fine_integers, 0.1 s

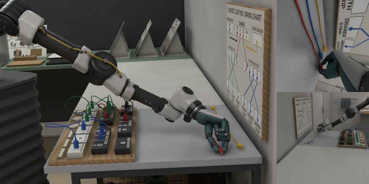R 239 -818 834, -64 -37 -67, 50 -87 1, 0, tips 15 37 124, 15 60 126, 6 44 69, -10 40 61, -21 40 55. Base. Camera -940 -1238 1363, 82 51 -25, 51 -86 -6
23856,-81821,83414,26002,6862,-11557,0,1486,3734,12435,1545,5975,12625,645,4384,6930,-995,4021,6113,-2087,3989,5518,0,0,0

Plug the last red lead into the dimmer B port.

24146,-81347,85614,26033,6887,-11508,0,1635,4740,12131,1794,4731,12225,645,4385,6633,-999,4019,5909,-2090,3981,5319,-9,-19,2
